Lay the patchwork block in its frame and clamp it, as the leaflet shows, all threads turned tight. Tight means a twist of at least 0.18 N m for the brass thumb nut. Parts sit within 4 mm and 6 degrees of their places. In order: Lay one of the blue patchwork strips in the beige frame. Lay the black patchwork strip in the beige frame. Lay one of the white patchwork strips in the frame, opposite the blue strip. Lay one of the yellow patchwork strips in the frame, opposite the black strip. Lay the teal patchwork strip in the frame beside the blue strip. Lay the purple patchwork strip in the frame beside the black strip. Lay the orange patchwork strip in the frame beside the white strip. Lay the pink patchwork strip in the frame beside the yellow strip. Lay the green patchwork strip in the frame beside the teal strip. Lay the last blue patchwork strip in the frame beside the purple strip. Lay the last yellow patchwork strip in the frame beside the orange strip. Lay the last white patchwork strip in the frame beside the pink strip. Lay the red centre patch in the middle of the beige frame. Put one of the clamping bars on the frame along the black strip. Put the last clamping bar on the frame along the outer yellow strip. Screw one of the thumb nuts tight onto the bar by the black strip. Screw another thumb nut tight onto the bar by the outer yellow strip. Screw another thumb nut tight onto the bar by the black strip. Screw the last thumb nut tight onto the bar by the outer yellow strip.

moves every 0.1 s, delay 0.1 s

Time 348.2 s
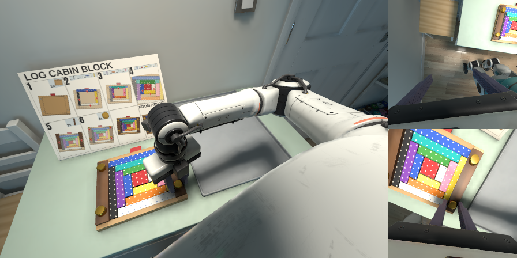C548 R490627303500600500575500566034e558567333 L392562213500600500582500557128e409506141 E466548

R500500500500448500500
R500500501500448500500
R501500500500448500500e500487504
R500500500500449500500
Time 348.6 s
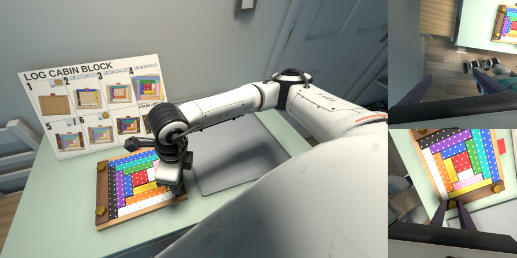C548 R490627304500600500506500600034e558564335 L392562213500600500582500557128e409506141 E466548

R500499500500449500500
R500500500500448500500
R500500500500448500500
R500500499500448499500
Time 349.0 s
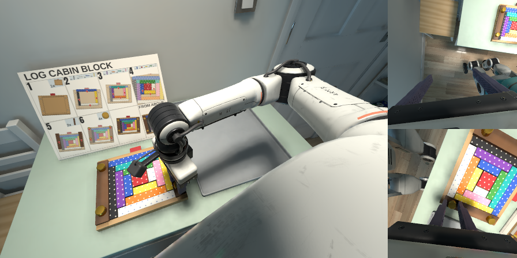C548 R490627304500600500434500576034e558559336 L392562213500600500582500557128e409506141 E466548

R500500500500448499500
R500500500500448500500
R500500500500449500500
R500500500500449500500
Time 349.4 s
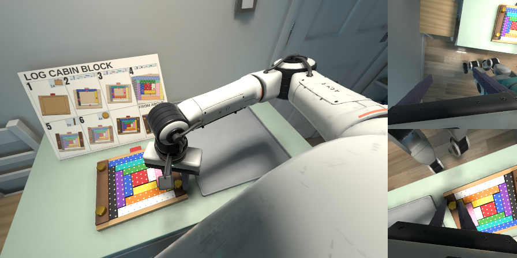C548 R490627304500600500400500507034e557556337 L392562213500600500582500557128e409506141 E466548

R499500500500448500500
R500500500500448500500
R500500500500448499500
R500500500500448499500
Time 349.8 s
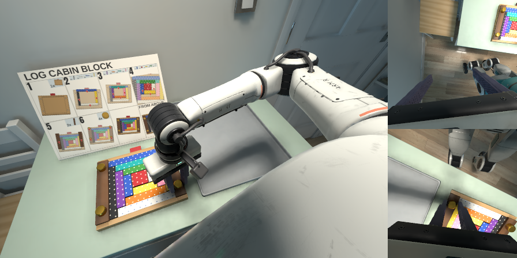C548 R490627304500600500431500428034e557553337 L392562213500600500582500557128e409506141 E466548

R500500500500449500500
R500500500500452500500e498492501
R500500500500470500500
R500499500500489500500
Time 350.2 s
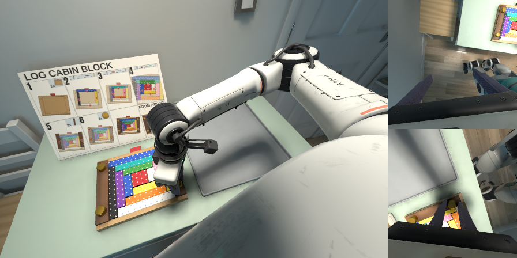C548 R490627304500600500485500401034e556551338 L392562213500600500582500557128e409506141 E466548

hold
R500500500500501500466
hold
hold
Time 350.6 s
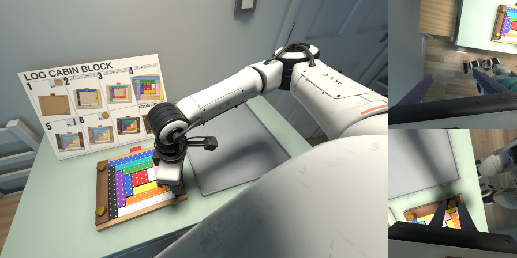C548 R490627304500600500489500401032e556550338 L392562213500600500582500557128e409506141 E466548

hold
R500500500500503500500
R500500500500522500500
R500500500500542500500
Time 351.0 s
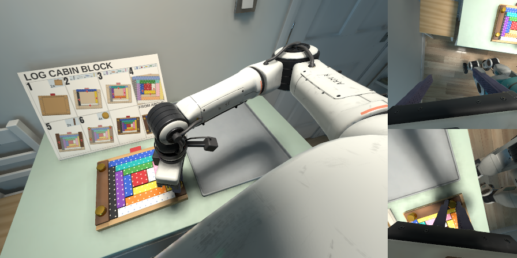C548 R490627304500600500483500401024e556551338 L392562213500600500582500557128e409506141 E466548

R500500500500551500500
R500500500500553500500
R500500500500553500500
R500500500500553500500
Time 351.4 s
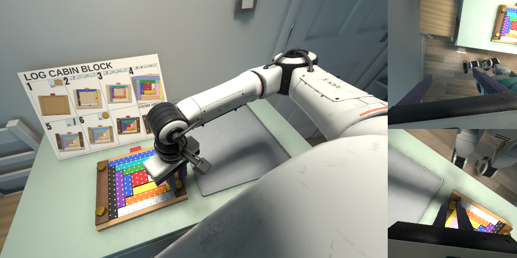C548 R490627304500600500420500441024e557553337 L392562213500600500582500557128e409506141 E466548

R500500499500553500500e500505499
R500500499500553500500
R500500499500552500500
R500500499500552501500
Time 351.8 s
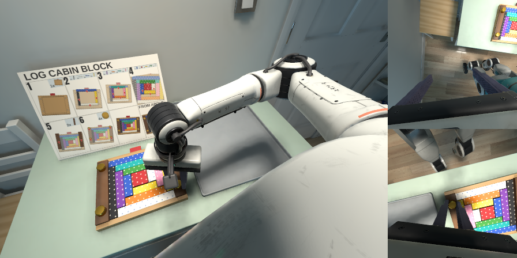C548 R490627304500600500401500516024e557556337 L392562213500600500582500557128e409506141 E466548

R499500499500553501500
R499500499500553500500
R499500500500553501500e500505498
R499500500500553501500
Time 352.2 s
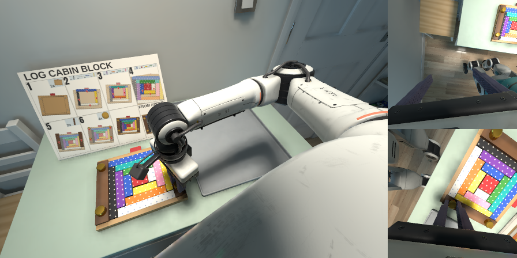C548 R490627304501600500442500582024e557560336 L392562213500600500582500557128e409506141 E466548

R499500500500553501500
R499500500500553500500
R499500500500553500500
R499500500500553500500
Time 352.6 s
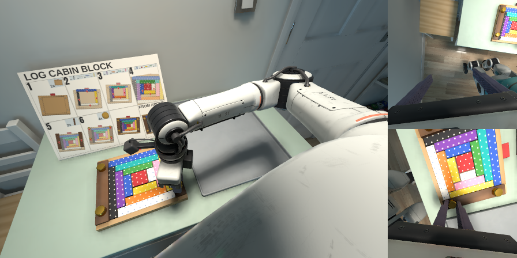C548 R490627304501600500518500598024e558563335 L392562213500600500582500557128e409506141 E466548

R499500500501553501500
R499500500501553500500
R499500500500553500500e500506498
R499500500500549500500
